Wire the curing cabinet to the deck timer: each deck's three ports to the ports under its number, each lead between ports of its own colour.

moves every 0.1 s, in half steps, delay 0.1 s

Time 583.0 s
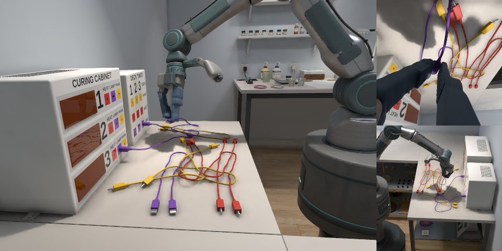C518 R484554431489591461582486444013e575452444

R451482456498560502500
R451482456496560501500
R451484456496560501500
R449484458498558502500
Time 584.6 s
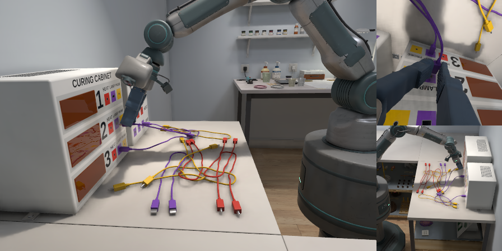C518 R454550411460590484503484401013e569457429

R502496502
hold
R504496503
hold
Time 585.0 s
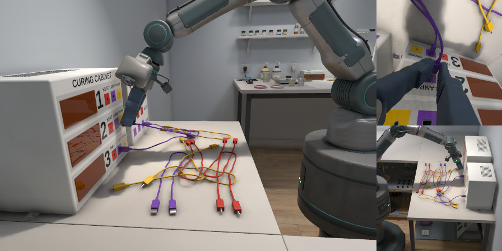C518 R454550412460590484503484401013e569457429

hold
hold
R498496502
R491496502
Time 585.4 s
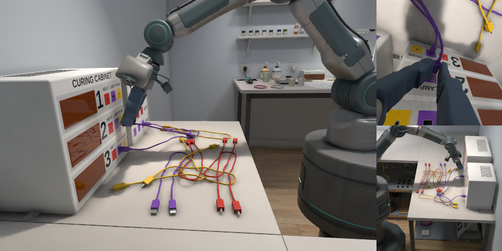C518 R454550412460590484503484401013e569457429

R489496502
R491496502
R493496503
R491496502
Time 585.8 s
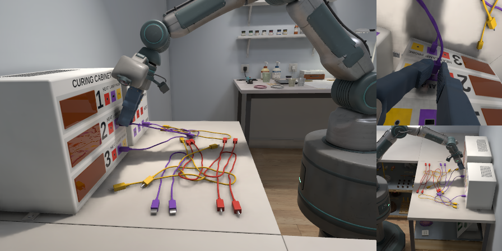C518 R451550412460590484503484401013e567459429

hold
hold
hold
R494496501
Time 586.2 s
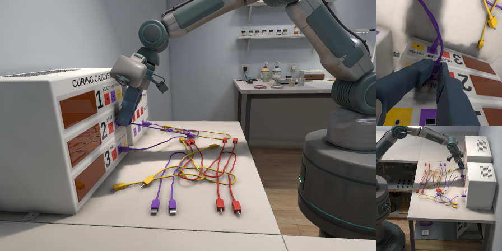C518 R451550412460590484503484401013e566459429

R489496502
R485496503
R483496503
R481496503
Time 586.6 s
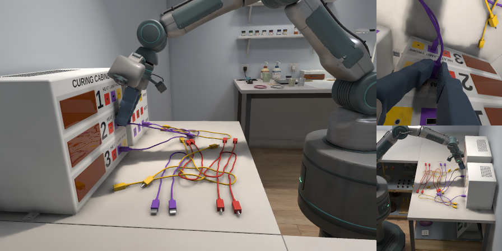C518 R450550412461591484503484401013e565461429

R481496503499500504500
hold
hold
hold
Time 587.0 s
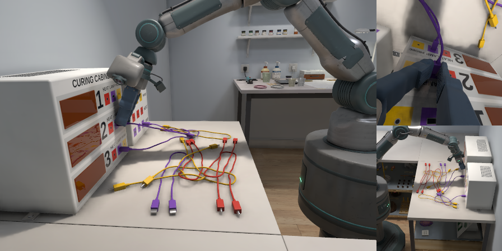C518 R450550412462591484503483401013e564461430

R479496502
R475496503
hold
hold
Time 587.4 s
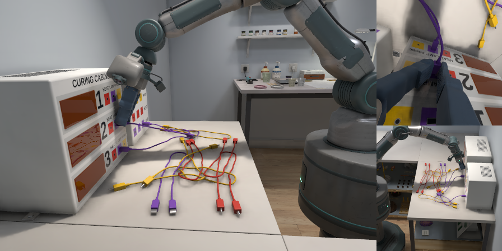C518 R450550412462591484503483401013e564462430

hold
R477496504
R485496503
R493496503
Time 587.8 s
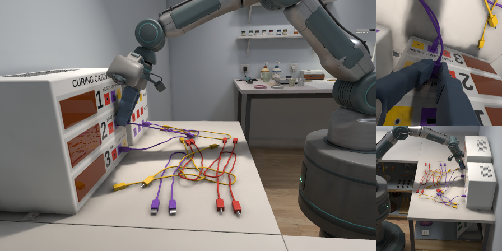C518 R450550412462591484503483401013e564461430

R498496502
R500496502499500504510
R500496500500500502508
hold
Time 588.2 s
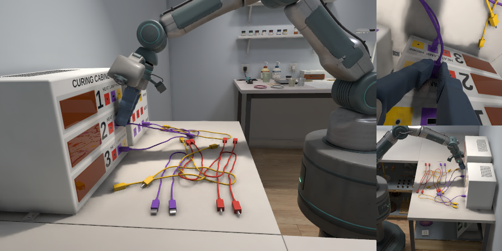C518 R450550412460590483503483402013e565460430

R500494500
R502490498
R506482501
R511474508
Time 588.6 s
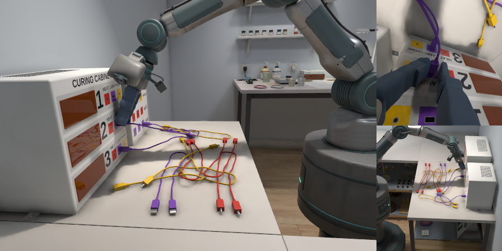C518 R450549412460590483503483401021e566459430

R518468512500496502500
R526468513500488500500
R530476522502476500500
R533488531502464500500
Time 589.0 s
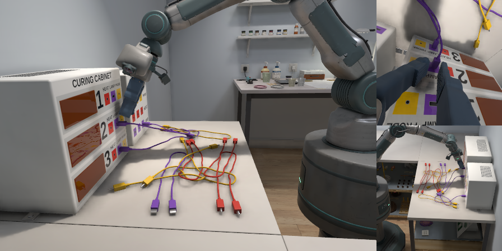C518 R454543415461590480512484402021e570455432

R536500537500452500500
R539508542500446498500
R541514542502442498500
R541514542502442500500
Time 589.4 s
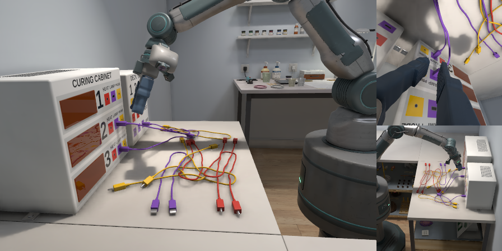C518 R462545424472590468548484414021e571455439

R539514542502442500500
R539514542502442498500
R539516542502442498500
R538518544502442500500
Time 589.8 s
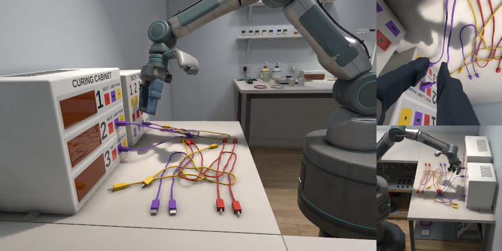C518 R470549433487591460580485442021e567459445

R538518544502442500500
R538520544502442500500
R538520544502442502500
R538520546502442502500
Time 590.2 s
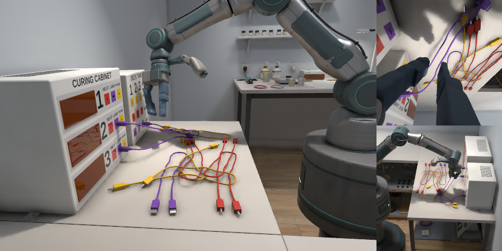C518 R478553442504591459597487481021e563463450

R538518546504442501500
R538520546504442501506
R538520546502442502500
R538522546500442502500
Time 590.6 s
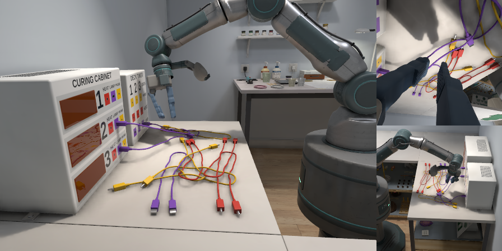C518 R486558452520592465596488524024e560467453

R538522546502442500500
R538524546502444500500
R536526544502446502500
R535526541502448502500
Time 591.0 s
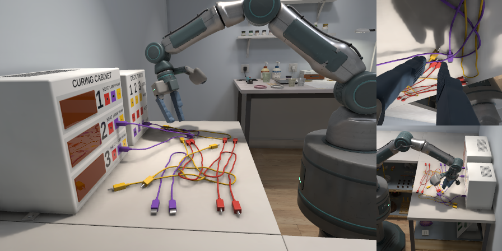C518 R493564462531592476578489562027e559470455

R532530533502456502500
R528534524500466500500
R520532512500480500500
R513526505502490500500
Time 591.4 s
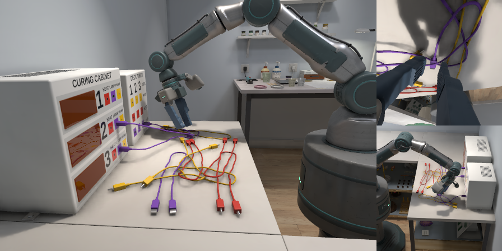C518 R498571467536592485560490580027e558470455

R508514500
hold
hold
hold
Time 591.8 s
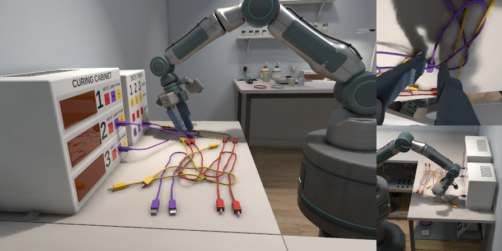C518 R499573467536592486558489580027e558470455

R504482501
R507466497
R516462489500498502500
R528472481
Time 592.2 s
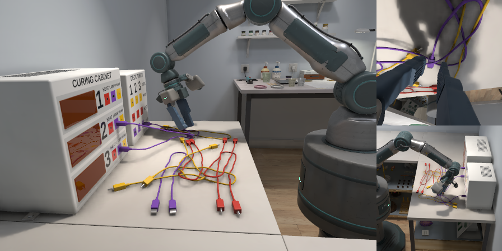C518 R500568466536592486558490581027e561467454

R537484477500498500500
R537496475500496500500
R530512479
R521526486
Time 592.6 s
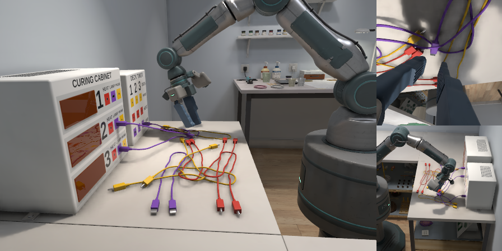C518 R507568461536593487556490582027e565462451

R516530491
R511524494
hold
R502502500
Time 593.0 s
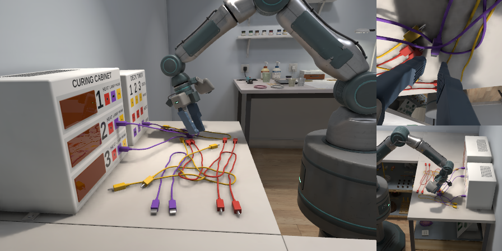C518 R509573460536592487556490582027e565462450

hold
hold
R465496524494508491493
R433496542489514482500
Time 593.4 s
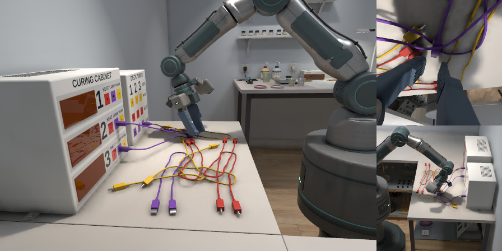C518 R507573461538591485558489581027e562465452

R447504535490510486500
R484500511495504495500
hold
hold
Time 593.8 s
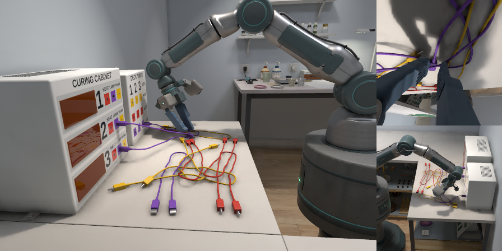C518 R500573465543588479561489579020e555475456

hold
hold
hold
R504498501
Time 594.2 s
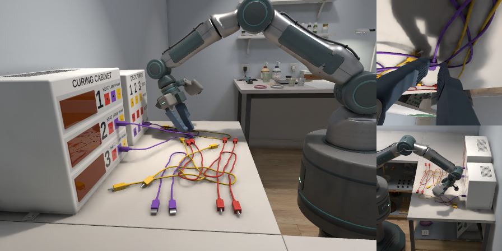C518 R500573465543588479561489579020e555475456

R504502499
R505506497
R507508495
R507508495
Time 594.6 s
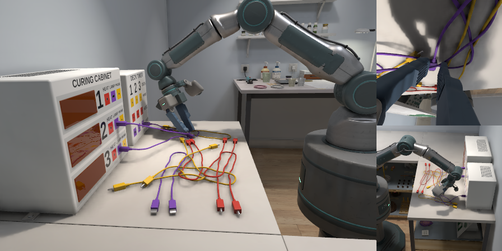C518 R500575465543588479561489579020e555475456

R507506497
R507508497
R507508497
R507508495
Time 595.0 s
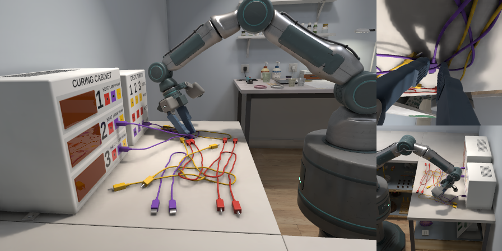C518 R501577464543588479561489579019e555475456

R507508495
hold
hold
hold
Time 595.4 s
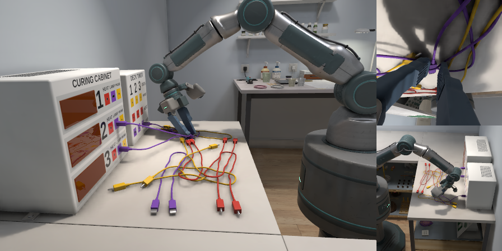C518 R502577464543588479561489579019e555475456

R504504499500500500481
hold
hold
hold
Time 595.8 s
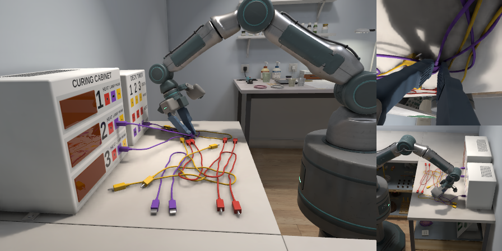C518 R502578464543588479561490579000e555475456

hold
R504496501
R504488501
R504476501
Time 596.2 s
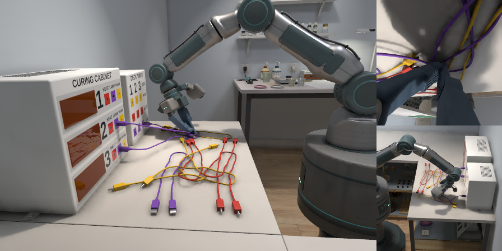C518 R502577464543588479561489579000e555474456

R504464501
R502470500
hold
hold
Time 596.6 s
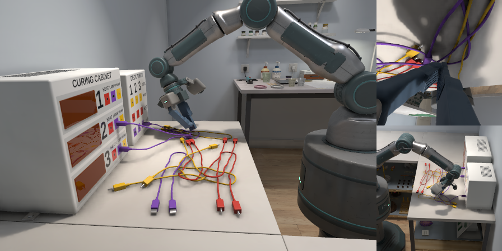C518 R502572464543588479561489579000e557472455

hold
R496494499503500505526
R488492498506500509500
R484496497508500512500
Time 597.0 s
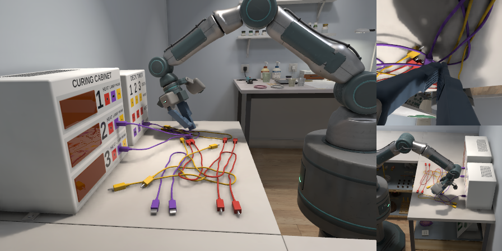C518 R500571463540590481561489578000e557471454

R484504499508500512500
R490504500
hold
hold
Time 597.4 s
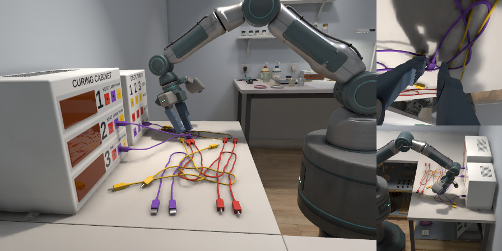C518 R498572463536592484562490578026e558470453

hold
hold
hold
R521488476490502508492
